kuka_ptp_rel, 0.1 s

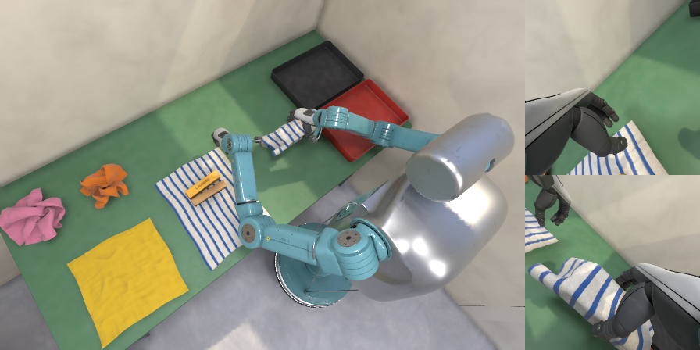R joints 46 10 -50 108 9 -102 51, 489 -36 968, 0 0 -100, 100 2 0, 67, tips 15 6 125, 21 88 126, 4 88 126. L joints 46 24 -34 82 23 -72 29, 612 225 902, 0 0 -100, -100 -1 0, 30, tips 15 -24 124, 21 -69 125, 4 -69 125. Torso joints 348. Base. Camera 160 551 1939, 24 -33 -91, -61 -79 13

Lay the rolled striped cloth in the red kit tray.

R: PTP_REL {A1 -1.33, A2 2.50, A3 1.25, A4 2.77, A5 0.90, A6 -0.16, A7 -0.56}
R: GRIP(52.0)
